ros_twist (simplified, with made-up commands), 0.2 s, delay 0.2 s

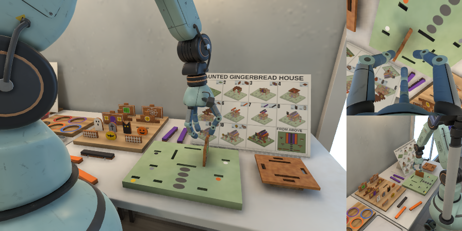R 337 -243 116, 0 -11 -99, 1 99 -11, 44, tips 0 -30 147, 26 15 147, -26 15 147. Base. Camera -217 -312 373, 90 26 -34, 27 -96 -2

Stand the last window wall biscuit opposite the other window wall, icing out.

twist: {linear: {x: 0.152, y: 0.221, z: 0.003}, angular: {x: 0.08, y: -0.06, z: -0.22}}
gripper: {position: 0.044}
thumb: {thumb_x: 0.000, thumb_y: 0.000, thumb_z: 0.000}
index: {index_x: 0.000, index_y: 0.000, index_z: 0.000}
middle: {middle_x: 0.000, middle_y: 0.000, middle_z: 0.000}
cmd_vel: {linear: {x: 0.000, y: 0.000}, angular: {z: 0.00}}
